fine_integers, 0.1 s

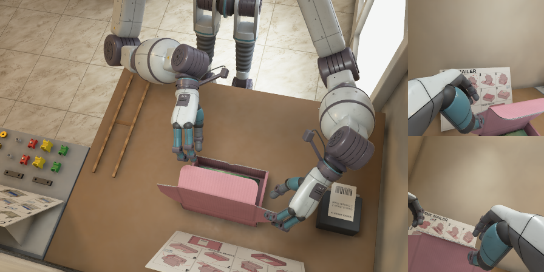R 677 110 1115, 58 26 -77, 81 -10 58, 38, tips 22 29 153, 30 87 154, 6 88 154. L 759 353 1069, 9 -59 -80, -100 -5 -7, 38, tips 21 -29 153, 30 -87 154, 6 -87 155. Base. Camera 1055 334 2087, -40 -19 -90, -28 96 -8
67737,11006,111491,19534,19334,9325,3810,2151,2860,15263,2993,8671,15423,564,8750,15409,75878,35305,106884,19139,-18611,7028,3770,2138,-2884,15304,2971,-8712,15417,585,-8676,15460,0,0,0

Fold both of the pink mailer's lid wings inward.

68770,8760,111510,20775,20473,9336,3822,2165,2845,15265,2989,8690,15427,567,8756,15405,75894,35313,106876,19142,-18611,7024,3774,2152,-2863,15311,2967,-8720,15414,583,-8667,15464,-14,3,0
